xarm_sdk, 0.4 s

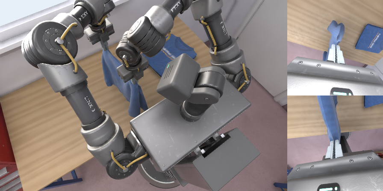R 301 57 419, 0 0 -100, 6 -100 0, 4. L 533 73 416, 0 1 -100, 7 -100 -1, 3. Base. Camera -7 206 1021, 35 -22 -91, -56 -83 -2
right.set_servo_cartesian([300.8, 56.6, 418.7, -179.8, -0.2, 3.7])
right.set_gripper_position(30)
left.set_servo_cartesian([533.0, 73.5, 415.9, -179.2, 0.2, 4.1])
left.set_gripper_position(20)
base.move(0.0, 0.0, 0.0)

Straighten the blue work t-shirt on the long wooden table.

right.set_servo_cartesian([300.7, 56.4, 419.0, -179.8, -0.2, 3.7])
right.set_gripper_position(0)
left.set_servo_cartesian([532.2, 73.5, 416.7, -179.2, 0.1, 4.2])
left.set_gripper_position(40)
base.move(0.0, 0.0, 4.1)
